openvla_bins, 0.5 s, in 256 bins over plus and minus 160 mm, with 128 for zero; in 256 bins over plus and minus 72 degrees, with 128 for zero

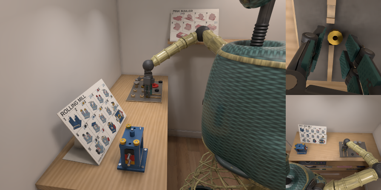R 43 -14 1342, 1 90 44, 35 -41 84, 36. Base. Camera 624, -1 -90 -44

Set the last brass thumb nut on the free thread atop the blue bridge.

128 140 133 128 131 129 82 128 128 128
